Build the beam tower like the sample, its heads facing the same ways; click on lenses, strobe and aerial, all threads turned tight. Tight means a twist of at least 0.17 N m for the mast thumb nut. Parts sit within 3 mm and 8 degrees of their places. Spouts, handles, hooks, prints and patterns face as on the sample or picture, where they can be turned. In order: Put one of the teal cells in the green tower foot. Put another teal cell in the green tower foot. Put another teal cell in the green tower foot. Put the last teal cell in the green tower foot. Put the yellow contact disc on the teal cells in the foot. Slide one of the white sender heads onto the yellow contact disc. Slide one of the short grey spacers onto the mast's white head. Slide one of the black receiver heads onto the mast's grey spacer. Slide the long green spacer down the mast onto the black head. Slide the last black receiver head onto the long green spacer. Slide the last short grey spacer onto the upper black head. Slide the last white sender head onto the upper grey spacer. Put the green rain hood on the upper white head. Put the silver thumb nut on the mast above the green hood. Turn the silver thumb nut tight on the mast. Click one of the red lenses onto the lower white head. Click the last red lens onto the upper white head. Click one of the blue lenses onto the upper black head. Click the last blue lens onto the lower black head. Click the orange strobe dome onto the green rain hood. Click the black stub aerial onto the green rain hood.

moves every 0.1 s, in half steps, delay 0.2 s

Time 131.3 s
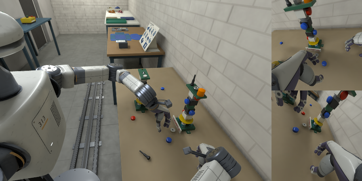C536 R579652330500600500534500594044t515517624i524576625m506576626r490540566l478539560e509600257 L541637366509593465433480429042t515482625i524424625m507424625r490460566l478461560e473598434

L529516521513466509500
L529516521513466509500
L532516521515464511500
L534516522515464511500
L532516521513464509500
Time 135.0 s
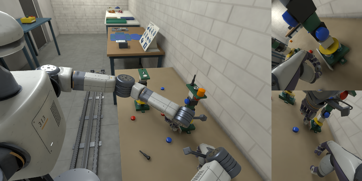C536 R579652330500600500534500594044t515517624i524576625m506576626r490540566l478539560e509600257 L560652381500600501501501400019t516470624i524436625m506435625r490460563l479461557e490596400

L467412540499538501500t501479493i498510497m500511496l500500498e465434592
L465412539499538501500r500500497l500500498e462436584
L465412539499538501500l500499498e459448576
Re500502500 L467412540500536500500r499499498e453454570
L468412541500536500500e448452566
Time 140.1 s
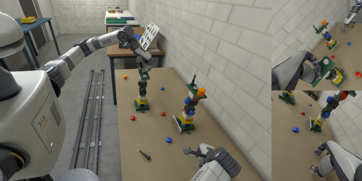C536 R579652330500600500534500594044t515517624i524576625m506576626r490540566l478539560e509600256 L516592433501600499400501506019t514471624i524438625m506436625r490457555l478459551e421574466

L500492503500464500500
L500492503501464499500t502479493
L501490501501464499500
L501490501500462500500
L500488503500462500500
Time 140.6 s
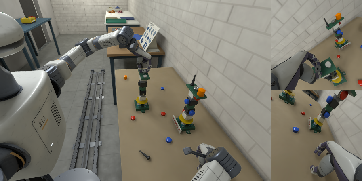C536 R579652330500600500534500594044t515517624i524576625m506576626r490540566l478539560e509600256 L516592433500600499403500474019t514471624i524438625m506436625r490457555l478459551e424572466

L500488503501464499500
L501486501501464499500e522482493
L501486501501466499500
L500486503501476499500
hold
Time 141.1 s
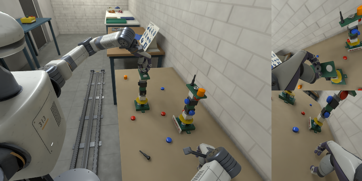C536 R579652330500600500534500594044t515517624i524576625m506576626r490540566l478539560e509600256 L516592433500600500417500445019t515471624i524438625m506436625r490457555l478459551e430570464

hold
hold
L501488501500500497500
L503490503498500496500
L503492503
hold
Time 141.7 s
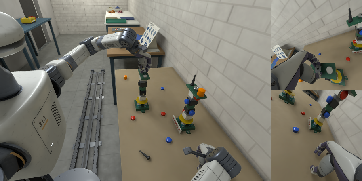C536 R579652330500600500534500594044t515517624i524576625m506576626r490540566l478539560e509600257 L516592433501600500423500436019t515471624i524438625m506436625r490457555l478459551e432569463

L503494503t503477493
L503496503
L503496503
L503498503501506499500
L503498503500536500500
L503498503500570500500
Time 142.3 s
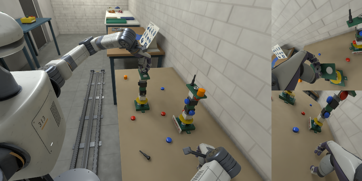C536 R579652330500600500534500594044t515517624i524576625m506576626r490540566l478539560e509600257 L516592433502600499423501436019t515472625i524438624m506437625r490457555l478459551e431570464

L503498503499594499500
L504498501499604499500
L504498501500600497500
L504496501500586497500t500477493
L504496501500560497500
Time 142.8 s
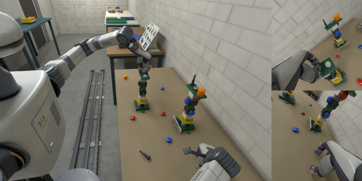C536 R578652330500600500534500594044t515517624i524576625m506576626r490540566l478539560e509600257 L516592433500600498400500491019t517471625i524438624m506437625r490457555l478459551e422573466

L506498500500530497500e500496500
L504498501499512499500t498477492m500508497
hold
hold
hold
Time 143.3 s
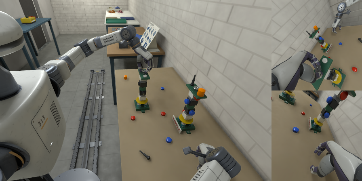C536 R579652330500600500534500594044t515517624i524576625m506576626r490540566l478539560e509599257 L516592433500600498406501534019t517471625i524438625m506437625r490457555l478459551e422574466

L506496500t498483495i499506499m499506498
L508496500t499494498i500502499m500502499
Lt500501500i500499500m500499500
L508496500t500502500i500496500m500497500
L510496498t500503500i500494500m500494500
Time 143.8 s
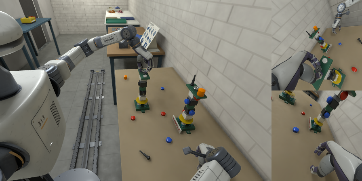C536 R578652330500600500534500594044t515517624i524576625m506576626r490540566l478539560e509600257 L517592433500600497406501535020t517473625i524438625m507437625r490457555l478459551e422574466

L508496497t498514499i500483501m500484501r500502504l500500503
L510496495t497523498i500477501m500476501r500501503l500501503
L510496495t497523497m500480500r500502507l501502506
L508496497t499510499r500501504
L508496497t500499500i500496499l500500503
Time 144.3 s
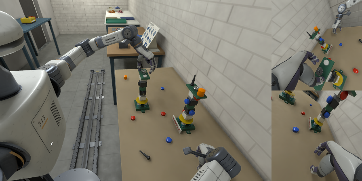C536 R579652330500600500534500594044t515517624i524576625m506576626r490540566l478539560e509600257 L519591432500600497406501535060t516493625i524417626m507417626r490459559l478459554e424574466

L508496497r500500502l500500502
L510498498l500500502
L520498505r500500502
L533500511r500500502
L537500507r500500502
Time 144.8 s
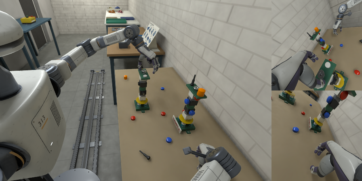C536 R579652330500600500534500594044t515517624i524576625m506576626r490540566l478539560e509600257 L521591432500600497406501535070t515496624i524411625m507410625r490460564l479461559e426573465

L534502498
L528502487t500496501
L521502476
L507504468t502495501
L494502465t505494501
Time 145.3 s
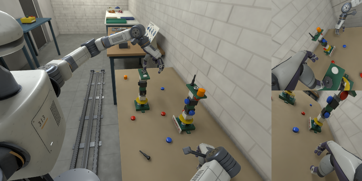C536 R579652330500600500534500594044t515517624i524576625m506576626r490540566l478539560e509600257 L529590432500600498406501535074t512499624i524411625m507410625r490460566l479461559e434572463

L480502471t509495501
L469504480t512499501
L466502499t509503500
L468504514t506506500
L479504527t502509500
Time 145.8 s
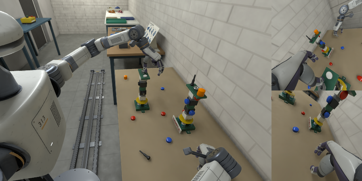C536 R579652330500600500534500594044t515517624i524576625m506576626r490540566l478539560e509600257 L527590426500600498406501535062t516487625i524411625m507410625r490460566l479461559e434573463

L490504532500500500500t498509500
L504502531t494509499
L517504529t492506499
L528504517t491502499e515492495
L533504503t491499500
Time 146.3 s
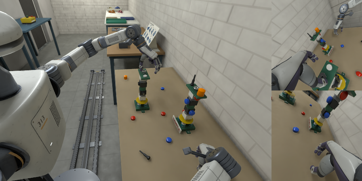C536 R579652330500600500534500594044t515517624i524576625m506576626r490540566l478539560e509600257 L524590432500600498406501535073t522499624i524411625m507410625r490460566l479461559e429573465

L528504487t492497500
L521504476t494496500
L507504471t498494500
L494504468t502494501
L482502473t507495501
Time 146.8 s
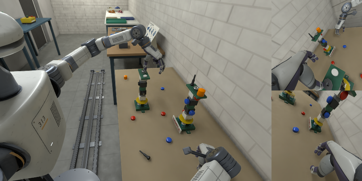C536 R579652330500600500534500594044t515517624i524576625m506576626r490540566l478539560e509600257 L530590430500600498406501535074t508500623i524411625m507410625r490460566l479461559e434572463

L472502480t512497502
L466504493t515502502
L467504510t515508502
L476506527t511513501
L488506535t505517500
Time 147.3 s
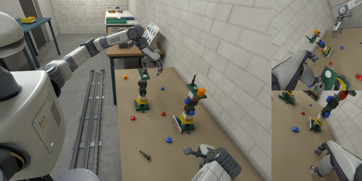C536 R579652330500600500534500594044t515517624i524576625m506576626r490540566l478539560e509600256 L525590426501600498407501536057t514483624i524411625m507410625r490460566l479461559e432572464

L505504534t498514499
L517504526t495510499
L528504514t494505499
L531502501t493501500
L528502487t492496500
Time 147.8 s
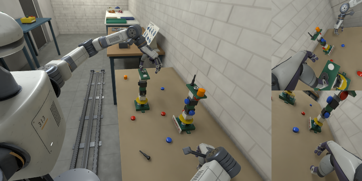C536 R579652330500600500534500594044t515517624i524576625m506576626r490540566l478539560e509600257 L525591433500600497406501535077t524503624i524411625m507410625r490460566l479461559e429573464

L521504476t492494500
L508504470t494491500
L498504466t499489501
L484504470t506490501
L472502477t512492502
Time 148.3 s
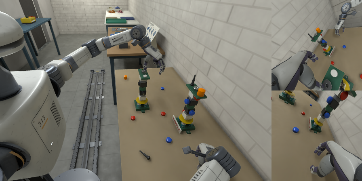C536 R579652331500600500534500594044t515517624i524576625m506576626r490540566l478539560e509600257 L530591429500600498406501535076t505501623i524411625m507410625r490460566l479461559e435572463

L466502493t516495502
L465504506t517503502e464500510
L476506524t513510501
L488506532t510516501
L502508534t503520500
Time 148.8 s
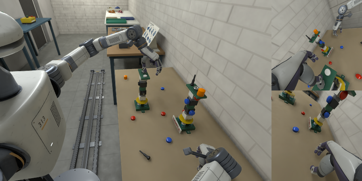C536 R579652330500600500534500594044t515517624i524576625m506576626r490540566l478539560e509600256 L524590427501600498407501536054t516479623i524411625m507410625r490460566l479461559e431573464

L514506532t497520500
L526504518t496513499
L531504501t494508500
L528504487t490502500
L520502478t491497500
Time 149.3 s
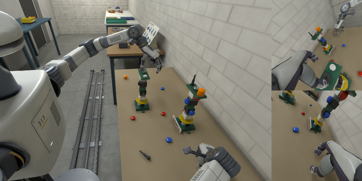C536 R579652330500600500534500594044t515517624i524576625m506576626r490540566l478539560e509600257 L527591433500600497406501535078t527504623i524411625m507410625r490460566l479461559e431573464

L507504471t490492500
L497504470t492491500
L485506475t495491501
L477506484t499491501
L481506491t504492501
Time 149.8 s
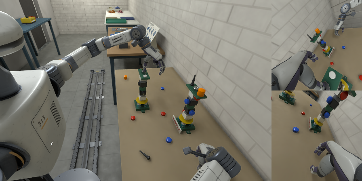C536 R579652330500600500534500594044t515517624i524576625m506576626r490540566l478539560e509600257 L529590427500600498406500535076t510501623i524411625m507410625r490460566l479461559e435572463

Lt507494501
Lt510497501
L498506496t512498501
Lt514498501
L493506499t516498501
L482506505t517498501
L477506514t518499501
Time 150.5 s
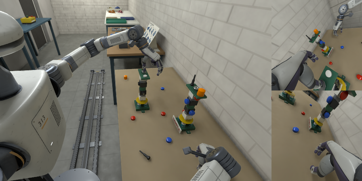C536 R579652330500600500534500594044t515517624i524576625m506576626r490540566l478539560e509600257 L526591426500600499407501535069t506494623i524411625m507410625r490460566l479461559e433572463

L481506521t518503501
L494508524t518509501
L506508524t515513501
L517508518t510516500
L523508507t504518500e515492495
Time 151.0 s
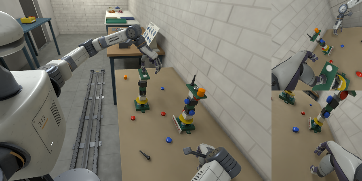C536 R579652330500600500534500594044t515517624i524576625m506576626r490540566l478539560e509600257 L524590431501600498407502536057t518483624i524411625m507410625r490460566l479461559e429573464

L525508496t499517499
L522508485t495514499
L510506477t493509499
L498506472t492504499
L487504472t495500500
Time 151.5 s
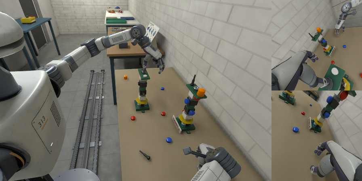C536 R579652330500600500534500594044t515517624i524576625m506576626r490540566l478539560e509600257 L530591431500600498406501535075t527501624i524411625m507410625r490460566l479461559e434572463

L476504479t497497500
L468506490t502496501
L466506502t506497501
L471508514t510500501
L481508524t512505501
